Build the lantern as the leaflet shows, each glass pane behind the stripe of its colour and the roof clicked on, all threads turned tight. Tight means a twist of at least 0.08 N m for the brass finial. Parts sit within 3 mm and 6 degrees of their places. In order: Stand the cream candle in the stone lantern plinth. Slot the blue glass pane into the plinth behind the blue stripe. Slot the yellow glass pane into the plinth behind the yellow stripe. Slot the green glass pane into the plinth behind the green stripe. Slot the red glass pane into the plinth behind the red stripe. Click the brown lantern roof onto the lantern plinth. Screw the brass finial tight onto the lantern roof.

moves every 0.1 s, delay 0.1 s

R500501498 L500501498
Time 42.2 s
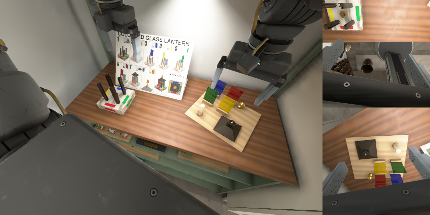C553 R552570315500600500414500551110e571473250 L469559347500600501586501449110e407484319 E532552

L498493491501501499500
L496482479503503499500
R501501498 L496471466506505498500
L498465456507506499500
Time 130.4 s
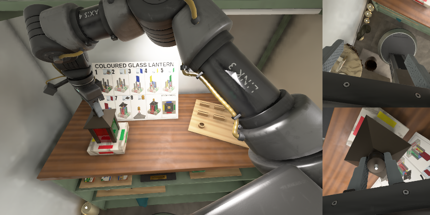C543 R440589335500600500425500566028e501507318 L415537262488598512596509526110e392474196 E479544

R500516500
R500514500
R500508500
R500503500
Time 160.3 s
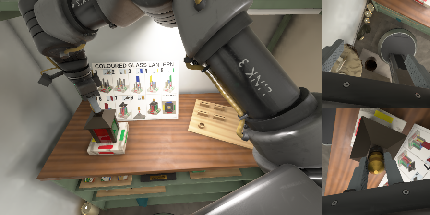C543 R441584335501600500437501577028e502498310 L415537262488598512596509526110e392474196 E479544

hold
R500499500500500500497
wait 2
R500500500500506500500
R500500500500516500500
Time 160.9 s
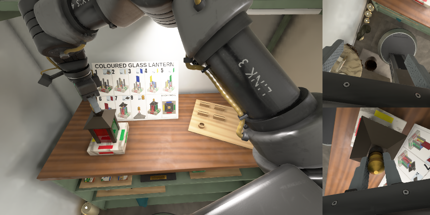C543 R440584335501600500437501578025e502499310 L415537262488598512596509526110e392474196 E479544

R500500500500529500500
R500501500500542500500
R500501500501551500500
R500501500501555500500
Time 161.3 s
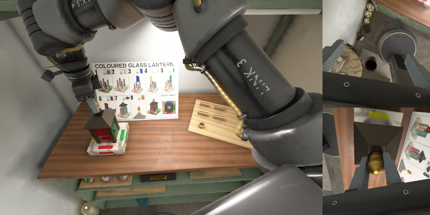C543 R440584335501600500478501598025e502501313 L415537262488598512596509526110e392474196 E479544

R500501500500554500500
R500501500500554500500
R500501500500554500500
R500501500500554500500e500506504
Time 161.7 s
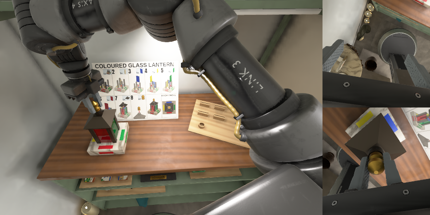C543 R440584335501600500552500585025e501506317 L415537262488598512596509526110e392474196 E479544

R500501500500554500500e500502501
R500501500500554500500e500500500
R500501500500554500500e500500500
R500501500500554500500e499500500
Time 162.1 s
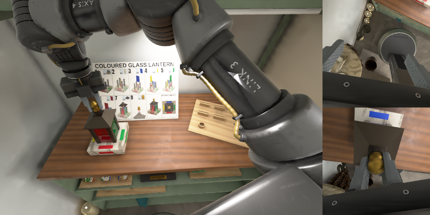C543 R440583335500600499597500525025e502506317 L415537262488598512596509526110e392474196 E479544

R500501500500554499500e499501499
R500501500500554499500e499501500
R500501500501554499500e499500498
R500501500501554500500e500499499
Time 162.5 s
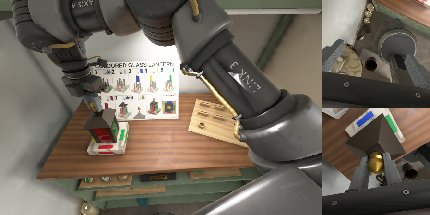C543 R440584335500600499588499452025e501506317 L415537262488598512596509526110e392474196 E479544

R500501500500555500500e500500500
R500501500500554500500e499502501
R500501500500554500500e498502501
R500501500500555500500e499501500
